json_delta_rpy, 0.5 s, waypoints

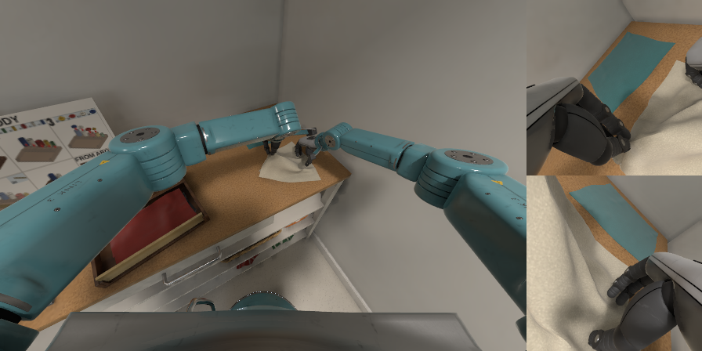R 659 -167 817, 2 1 -100, 90 43 2, 47, tips 15 16 124, 21 78 125, 4 78 126. L 599 -29 921, 1 0 -100, -95 -31 -1, 0, tips 15 -38 124, 22 -46 124, 3 -44 124. Base. Head 0 52. Camera 142 0 1359, 62 0 -79, 0 -100 0

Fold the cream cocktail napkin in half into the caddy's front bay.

{"right": {"position": {"x": 0.1, "y": 0.9, "z": -2.5}, "grip": 0.50, "thumb": {"thumb_x": 0.2, "thumb_y": 0.0, "thumb_z": 0.1}, "index": {"index_x": 0.0, "index_y": 0.5, "index_z": 0.1}}, "left": {"thumb": {"thumb_x": 3.2, "thumb_y": -20.6, "thumb_z": -8.3}, "index": {"index_x": -2.4, "index_y": 13.7, "index_z": -6.9}, "middle": {"middle_x": 1.5, "middle_y": 5.5, "middle_z": -3.2}}, "base": {"forward": -0.1, "left": 0.1, "turn_left": 0.0}, "head": {"pan": -0.1, "tilt": 0.0}}
